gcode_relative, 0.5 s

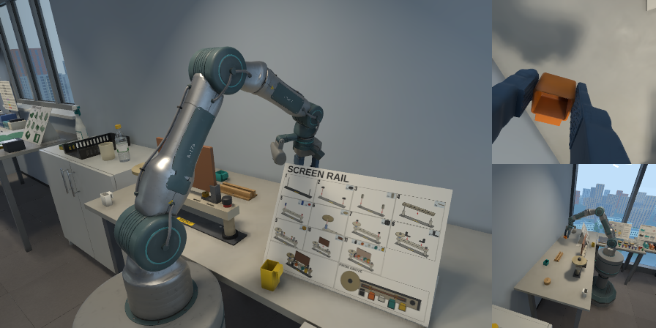R 618 110 140, 6 21 -98, -96 28 0, 43. Base. Camera -145 -645 588, 54 77 -34, 80 -59 -7

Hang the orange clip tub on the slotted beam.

G91 G1 X-98.8 Y68.9 Z82.9 A-1.1 B0.2 C-14.1 S39.4
